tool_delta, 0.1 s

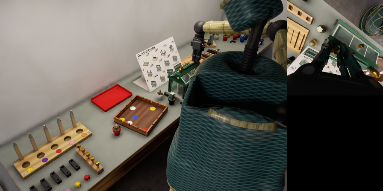R 371 884 1542, 1 100 0, -47 1 -88, 23. Base. Camera 1134, 0 62 79, 100 0 0

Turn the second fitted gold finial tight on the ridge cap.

R500501498500500467510 B500500500
